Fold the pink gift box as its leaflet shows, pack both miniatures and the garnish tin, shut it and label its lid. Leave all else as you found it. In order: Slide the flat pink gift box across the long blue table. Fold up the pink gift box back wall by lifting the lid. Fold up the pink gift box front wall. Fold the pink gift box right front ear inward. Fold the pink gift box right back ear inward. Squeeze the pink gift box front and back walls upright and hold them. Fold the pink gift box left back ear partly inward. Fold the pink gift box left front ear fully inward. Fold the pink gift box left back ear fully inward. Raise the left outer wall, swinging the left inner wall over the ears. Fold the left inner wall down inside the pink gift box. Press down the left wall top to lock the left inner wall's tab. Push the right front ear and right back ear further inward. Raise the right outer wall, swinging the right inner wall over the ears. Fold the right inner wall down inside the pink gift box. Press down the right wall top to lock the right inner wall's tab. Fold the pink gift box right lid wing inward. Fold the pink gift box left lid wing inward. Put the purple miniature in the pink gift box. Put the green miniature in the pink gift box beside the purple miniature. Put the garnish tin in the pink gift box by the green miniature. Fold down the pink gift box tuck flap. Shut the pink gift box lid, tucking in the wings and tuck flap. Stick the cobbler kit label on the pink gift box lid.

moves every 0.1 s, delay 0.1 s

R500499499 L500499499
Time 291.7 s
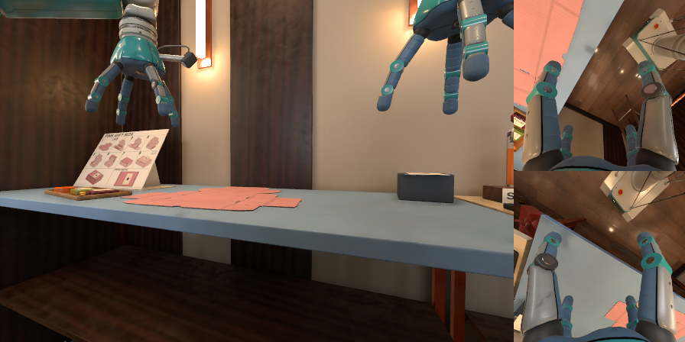C502 R555479311499600500418500557126t500427623i572500623m500572623r428500623e583439246 L447477351500600500582500443126t500573623i573500623m500427623r427500623e389446313 E535501

R499497499 L499497499
R499493499e502503503 L499493499e500498501
R499487499e503502504 L499487499e499493502
R500483499e502497503 L499483499e499488501
R499479499e500492503 L499479499e499484500
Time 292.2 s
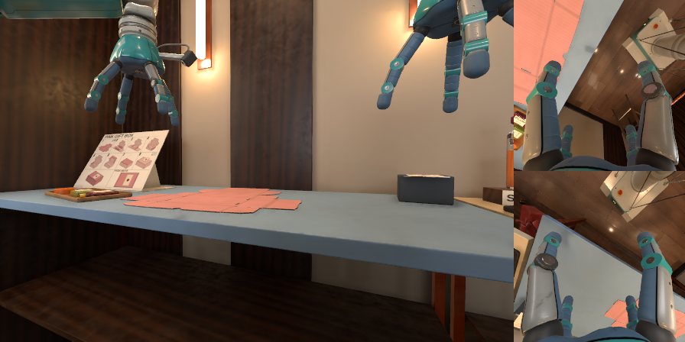C502 R555479311499600500418500557126t500427623i572500623m500572623r428500623e584442247 L447477350500600500582500443126t500573623i573500623m500427623r427500623e389446313 E535501

R499475499e498489502 L499475499501500500500e500480500
R499472499e496486502 L500472499e501478501
R500473499e496485502 L500473499e501479501
R500475500501500499500e497484501 L499475499e501479500
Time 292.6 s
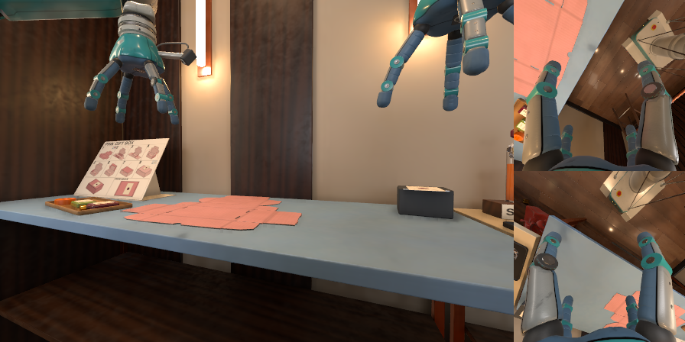C502 R554478311499600500418500557126t500427623i572500623m500572623r428500623e583446248 L447476350500600500582501443126t500573623i573500623m500427623r427500623e389448314 E535501

R500477500e497484501 L499477499e500480500
R499478499500500500500e497484501 L500478499e500480500
R499479499e498484500 L500479500e500480500
R500479499e498484501 L500478500e500480500
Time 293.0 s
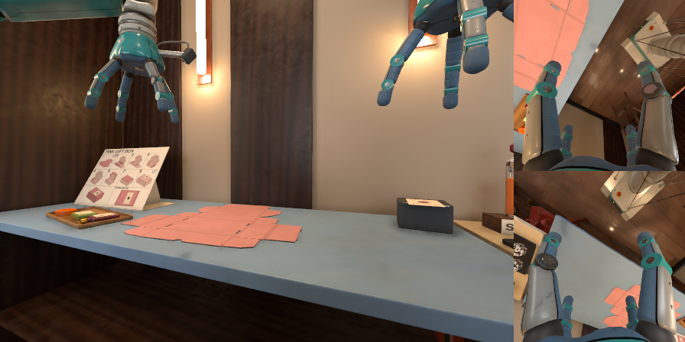C502 R555478311500600500418500557126t500427623i572500623m500572623r428500623e581448248 L447476351500600500582500443126t500573623i573500623m500427623r427500623e390447314 E535501

R500478499e497483501 L499477499e500481501
R499478500e497483501 L499479499e500481501
R499478500e498483501 L499479499e500480500
R500478499e498482500 L500478499e500479500
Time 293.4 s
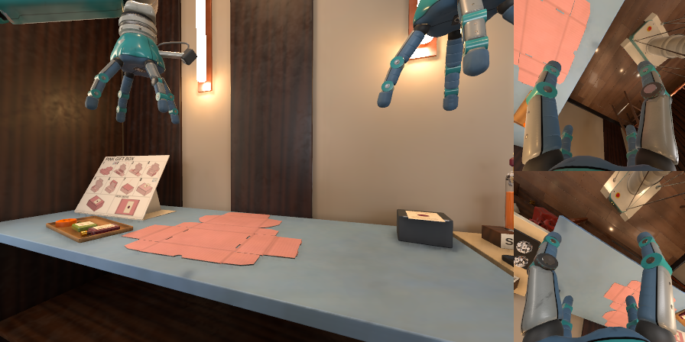C502 R555478311500600500418500557126t500427623i572500623m500572623r428500623e580451249 L447476351500600500582501443126t500573623i573500623m500427623r427500623e390450314 E535501

R500478499e497483501 L500477499e501481501
R500479499e498485501 L500479499e501483502
R499480500e498484501 L500480500e500483501
R499480500e498484501 L500480500e500482501
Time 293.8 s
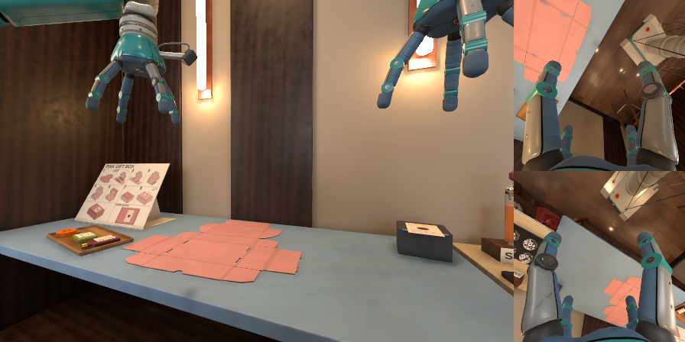C502 R555478311500600500418500557126t500427623i572500623m500572623r428500623e579453249 L447476351500600500582500443126t500573623i573500623m500427623r427500623e390450315 E535501

R500479499e498484501 L499479499e500482501
R500479499e498484501 L499479499e501483502
R499480499e498485501 L500480499e501484502
R499481499e498486502 L500481500e501484502
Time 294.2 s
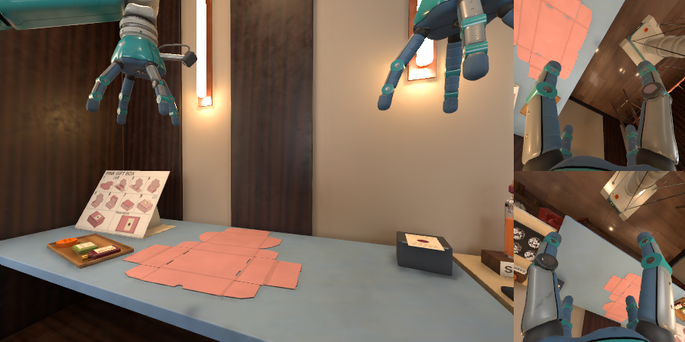C502 R555479312500600500418500557126t500427623i572500623m500572623r428500623e579455250 L447477351500600500582500443126t500573623i573500623m500427623r427500623e390452315 E535501

R500481499e498486501 L499481500e501485502
R500482499e499486501 L499482499e501487503
R499486500e502487501 L499486499e499488502
R499492500e502491500 L500492499
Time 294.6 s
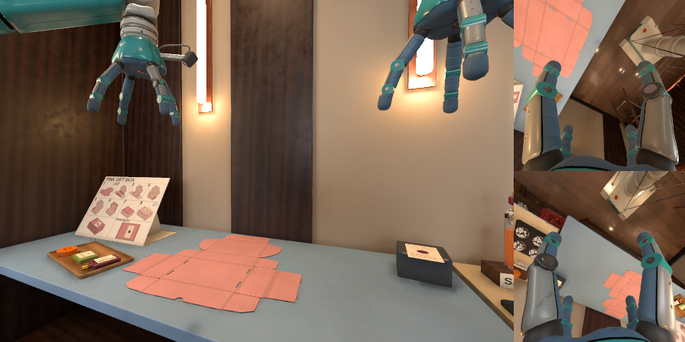C502 R555479312500600500418500557126t500427623i572500623m500572623r428500623e578456250 L447477351500600500582500443126t500573623i573500623m500427623r427500623e391453316 E535501

hold
hold
hold
hold
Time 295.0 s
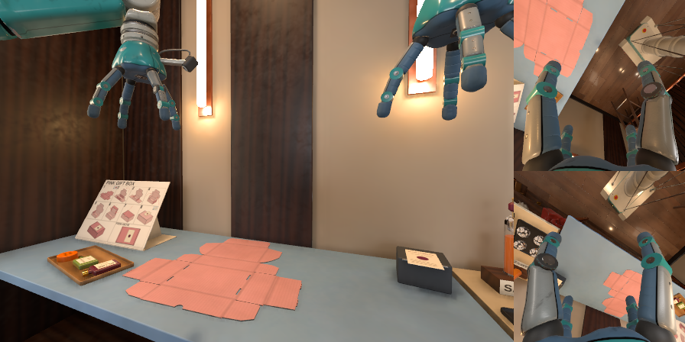C502 R555481312500600500418500557126t500427623i572500623m500572623r428500623e579457250 L447479351500600500582500443126t500573623i573500623m500427623r427500623e390454317 E535501

hold
B500500501
B500500505
B500500513
B500500522
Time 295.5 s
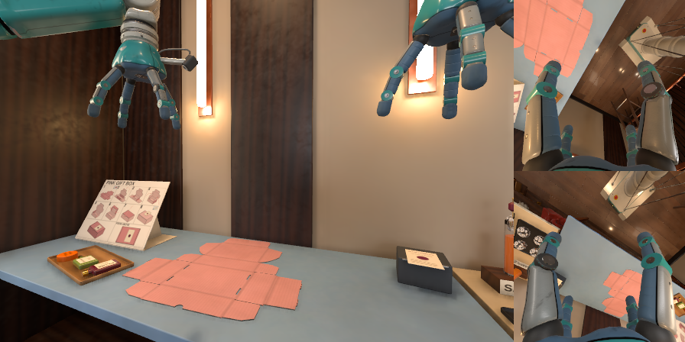C502 R555481312500600500418500557126t500427623i572500623m500572623r428500623e578457250 L447479351500600500582500443126t500573623i573500623m500427623r427500623e390454316 E535501

L497498498 B500501530
B500502536
R499499500 B500503542
B500504548
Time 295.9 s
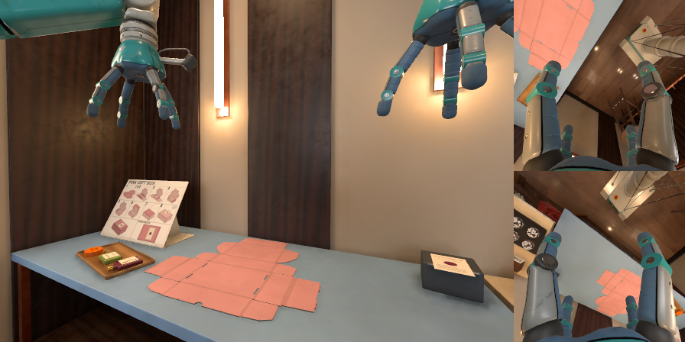C502 R555481312500600500418500557126t500427623i572500623m500572623r428500623e578457252 L447478351500600500582500443126t500573623i573500623m500427623r427500623e389454315 E535501

L499499500 B500506555
R499498500 B500507560
B500509564
B500512568
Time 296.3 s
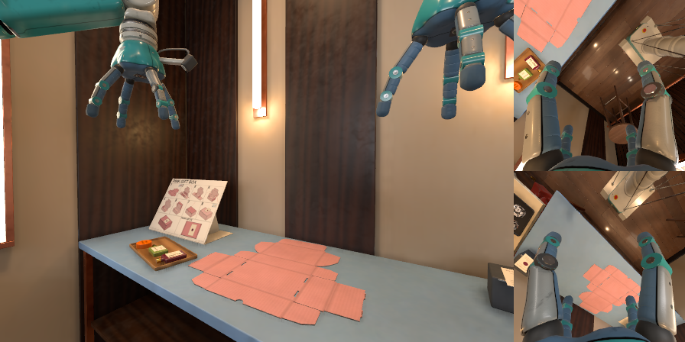C502 R555481312500600500418500557126t500427623i572500623m500572623r428500623e577457253 L447478351500600500582500443126t500573623i573500623m500427623r427500623e388454314 E535501

B500514571
R499499500 L499499500 B500516573
B501519575
B501521578
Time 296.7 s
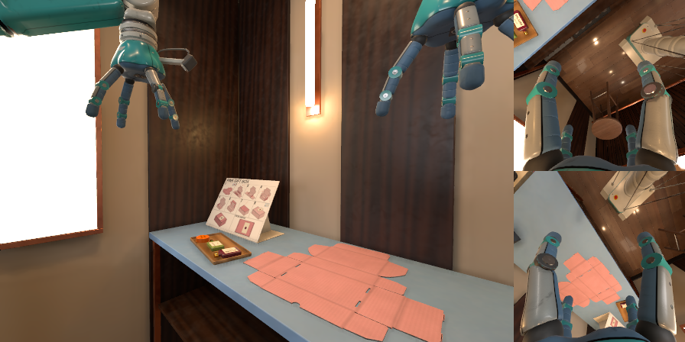C502 R555481312500600500418500557126t500427623i572500623m500572623r428500623e578457250 L447478351500600500582500443126t500573623i573500623m500427623r427500623e390454316 E535501

B502523579
B503526581
L499498499500499500500 B504528582
B505531574
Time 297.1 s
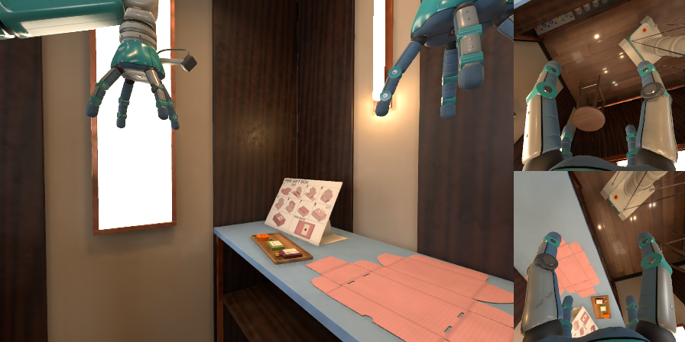C502 R555481312500600500418500557126t500427623i572500623m500572623r428500623e578457250 L447478351500600500582500443126t500573623i573500623m500427623r427500623e390454317 E535501

B505534568
B505536563
B505539555
L500499501 B505541551
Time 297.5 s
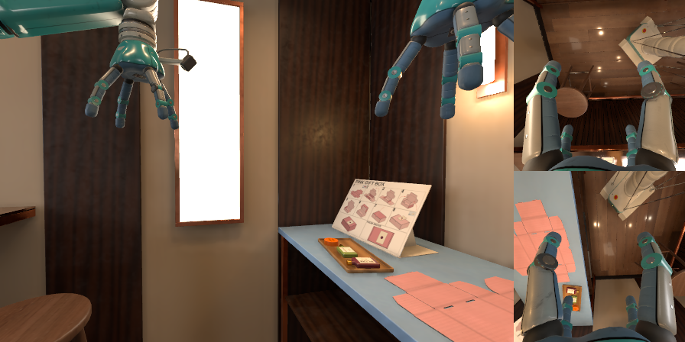C502 R555481312500600500418500557126t500427623i572500623m500572623r428500623e577457253 L446478351500600500583500444126t500573623i573500623m500427623r427500623e388454314 E535501

L501499501 B504543547
B503545542
B502547536
B502549530
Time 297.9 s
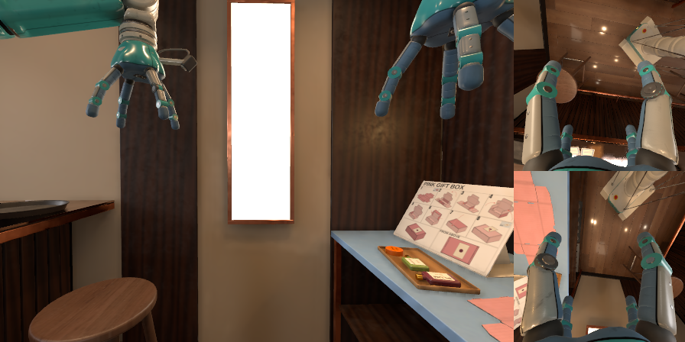C502 R555481312500600500418500557126t500427623i572500623m500572623r428500623e578457250 L447479351500600500583500444126t500573623i573500623m500427623r427500623e390454316 E535501

B502551524
B501552519
B500554511
L502498499 B499554510
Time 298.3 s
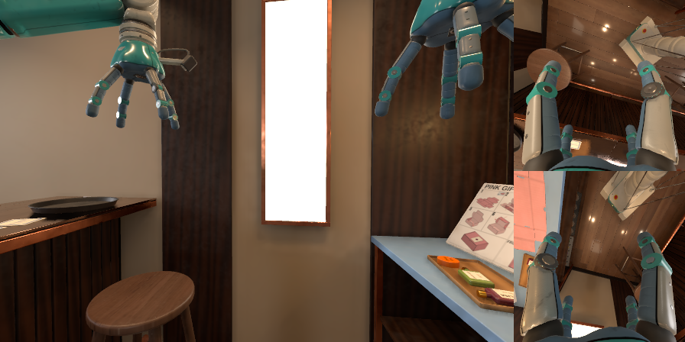C502 R554481312500600500418500557126t500427623i572500623m500572623r428500623e578457250 L446479351500600500583500444126t500573623i573500623m500427623r427500623e390454316 E535501

L499497498500500500500 B499555509
R498498498500500500500 B499556502
B500556499
L500499499 B507557497
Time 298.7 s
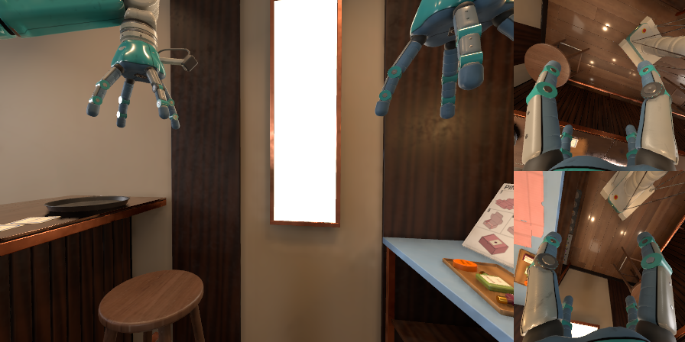C502 R555481312500600500418500557126t500427623i572500623m500572623r428500623e578457251 L447478351500600500582500443126t500573623i573500623m500427623r427500623e390454315 E535501

B517557491
R502500503 B527557487
B536556487
B544555488
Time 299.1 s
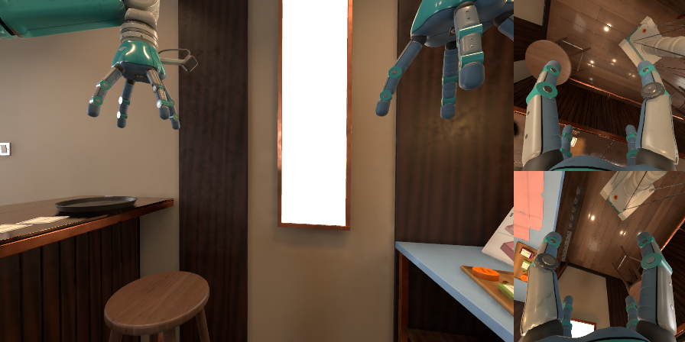C502 R555481312500600500418500557126t500427623i572500623m500572623r428500623e580457253 L447478351500600500582500443126t500573623i573500623m500427623r427500623e392455319 E535501

B551555490
B557554491
B562554492
B566553493
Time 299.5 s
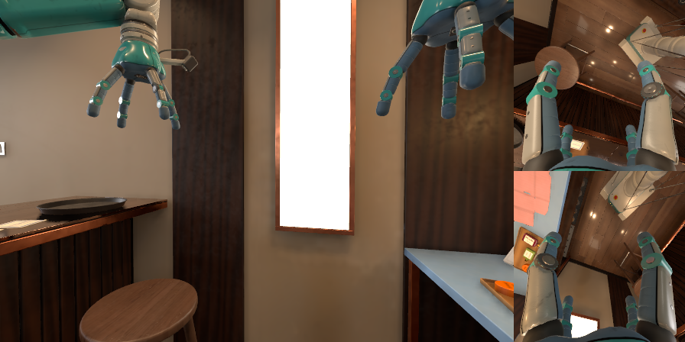C502 R555481312500600500418500557126t500427623i572500623m500572623r428500623e580457254 L447478351500600500582500443126t500573623i573500623m500427623r427500623e392455319 E535501

B567553493
B566552493
B565552492
B562551491
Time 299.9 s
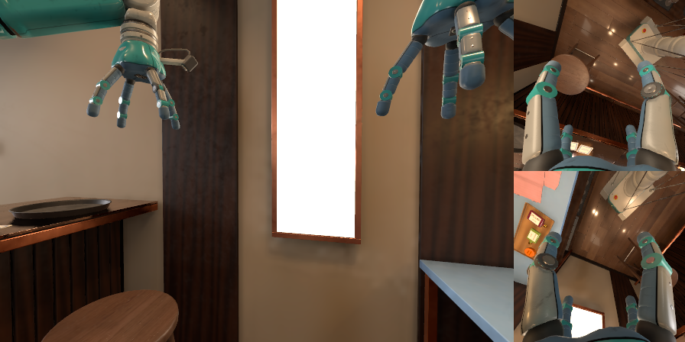C502 R555481312499600500418500557126t500427623i572500623m500572623r428500623e580457253 L447478351500600500582500443126t500573623i573500623m500427623r427500623e392454319 E535501

B556551490
B550551488
L498498497 B543550486
B533550485
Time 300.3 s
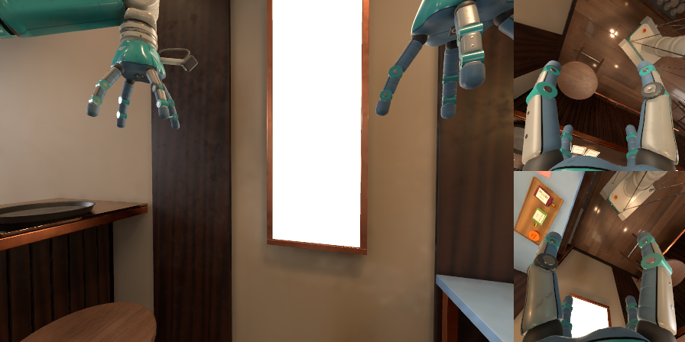C502 R555481312499600500418500557126t500427623i572500623m500572623r428500623e579457252 L447478351500600500582500443126t500573623i573500623m500427623r427500623e391454317 E535501

L499498498500501500500 B523550483
B514550480
hold
B498551472
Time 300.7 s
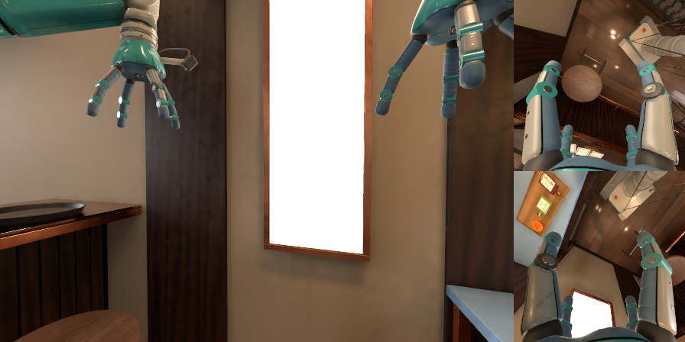C502 R555481312499600500418500557126t500427623i572500623m500572623r428500623e578457250 L447478351499600500582500443126t500573623i573500623m500427623r427500623e390454316 E535501

R502498498 B496549476
B495547492
B495547483
B495546468
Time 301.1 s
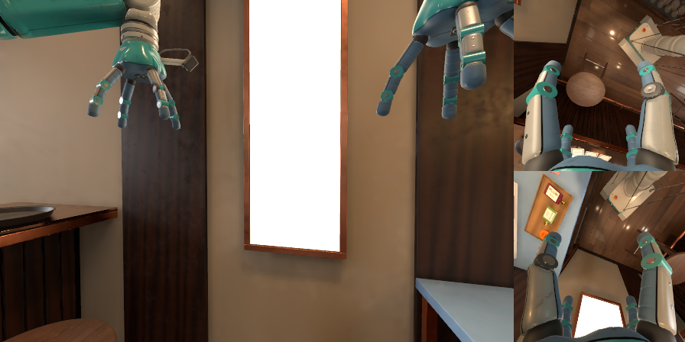C502 R555481312499600500418500557126t500427623i572500623m500572623r428500623e578457248 L447478352499600500582500443126t500573623i573500623m500427623r427500623e392454318 E535501

B495545464
L502499500 B495543459
B495542450
R500499499 L501499500 B495540446
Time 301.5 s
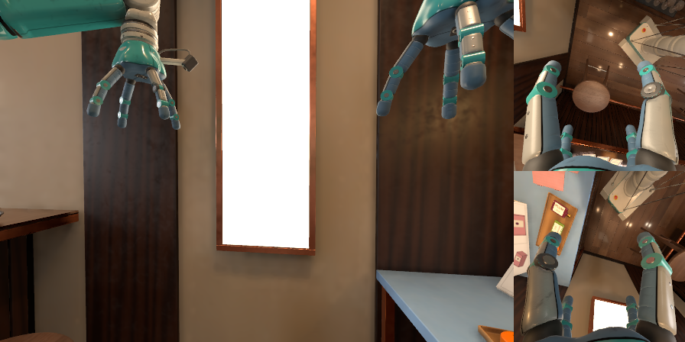C502 R555481312500600500418500557126t500427623i572500623m500572623r428500623e578457250 L447478351500600500582500443126t500573623i573500623m500427623r427500623e391454317 E535501

B496537444
B496535441
B496533432
B496530428
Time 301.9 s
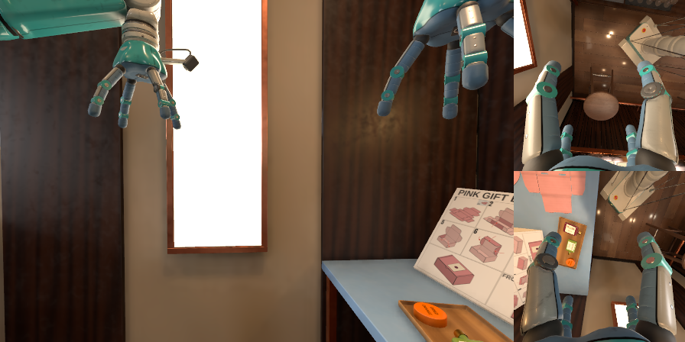C502 R555481312500600500418500557126t500427623i572500623m500572623r428500623e579457250 L447478351500600500582500443126t500573623i573500623m500427623r427500623e391454317 E535501

B497528430
R500499499 L500499499 B497525428
B498522424
B499520423
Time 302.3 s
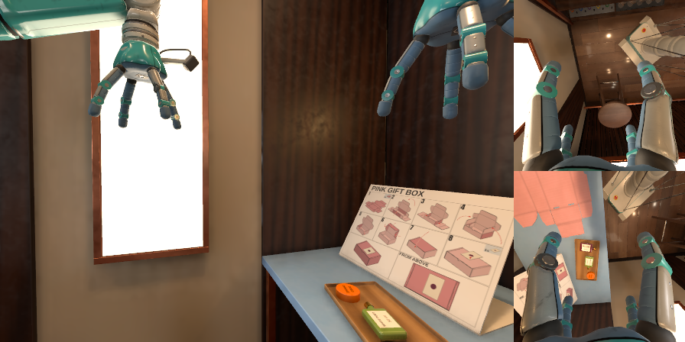C502 R555481311500600500418500557126t500427623i572500623m500572623r428500623e580457248 L448478351500600500582500443126t500573623i573500623m500427623r427500623e394454320 E535501

R501499500 B500517422
B500515421
L500499500 B500512423
B501510427
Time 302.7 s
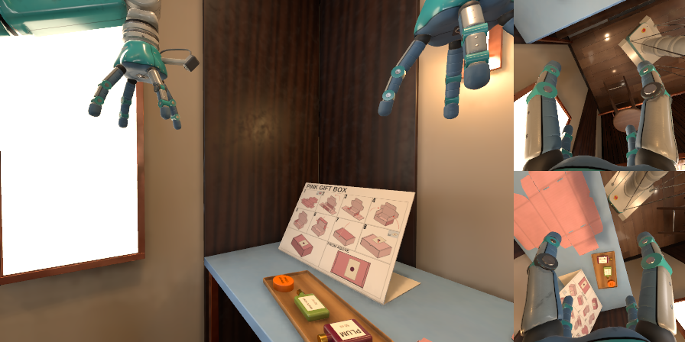C502 R555481312500600500418500557126t500427623i572500623m500572623r428500623e580457247 L448478351500600500582500443126t500573623i573500623m500427623r427500623e394454320 E535501

B502507432
B503505435
B503503439
B503502444
